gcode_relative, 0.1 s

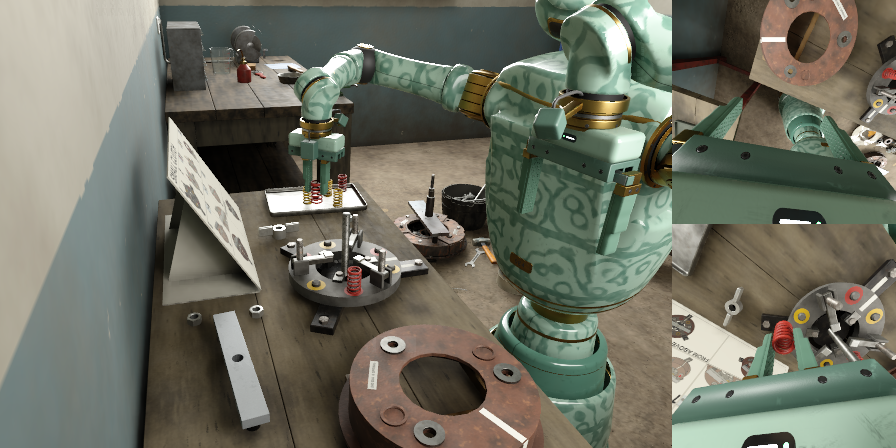R 480 -308 166, 0 -1 -100, -64 77 -1, 26. L 416 267 323, 0 0 -100, 0 -100 0, 110. Base. Camera 907 631 582, -41 -80 -44, -90 45 2

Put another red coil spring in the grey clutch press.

T1 G91 G1 X13.8 Y15.3 Z-7.3 A0.0 B0.0 C0.0 S0.0
